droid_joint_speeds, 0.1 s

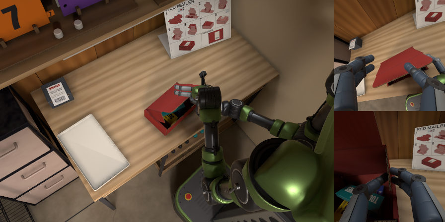R joints -8 -19 88 112 -40 -27, 515 -105 949, 99 7 -7, 7 -100 0, 0, tips 0 -7 144, 12 8 146, -12 9 146. L joints -31 0 132 16 -97 82, 488 3 1126, 72 3 -69, -36 -83 -42, 65, tips 0 42 145, 12 -41 147, -12 -41 147. Torso joints 745. Base. Camera 188 493 2094, 26 -34 -90, -68 -73 8

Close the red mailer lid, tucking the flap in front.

[0.00, 0.00, 0.00, 0.00, 0.00, 0.00, 1.00, 0.000, 0.000, 0.000, 0.000, 0.000, 0.000, 0.000, 0.000, 0.000, 0.01, 0.50, -0.62, 0.05, -0.25, -0.24, 0.48, 0.000, 0.000, 0.000, 0.000, 0.000, 0.000, 0.000, 0.000, 0.000, 0.000, 0.000, 0.000, 0.00]
